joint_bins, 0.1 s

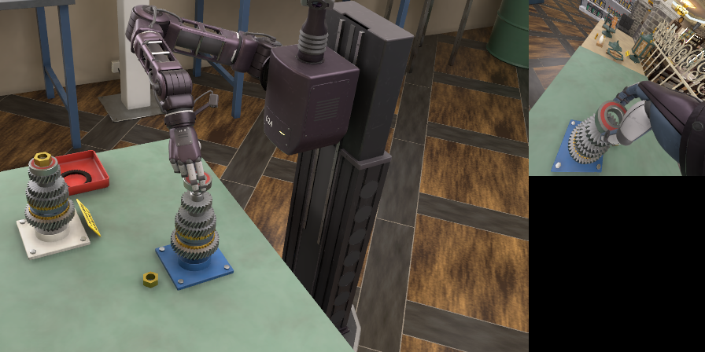R joints 107 21 -98 110 102 -44 22, 389 121 241, -18 9 -98, 35 94 2, 52, tips 12 7 104, 20 71 105, 6 72 105, -9 36 47, -18 35 43. Torso joints 597. Base. Camera 846 1045 992, -46 -68 -58, -86 50 10

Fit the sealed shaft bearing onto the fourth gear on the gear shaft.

128 128 128 128 128 128 128 116 128 128 128 128 128 128 128 128 128 128 128 128 128 128 128 128 128 128 128
